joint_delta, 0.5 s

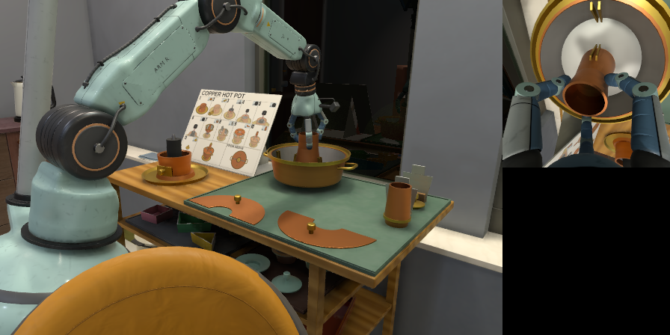R joints -11 33 68 2 53 -160, 635 137 146, 23 10 -97, -96 19 -21, 56, tips 0 -34 146, 33 19 146, -30 19 146. Torso joints 145. Base. Camera -163 -704 389, 55 79 -28, 82 -57 -1

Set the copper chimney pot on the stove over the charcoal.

R490441405496654503485t500520493i472483488m526484488 B500500500
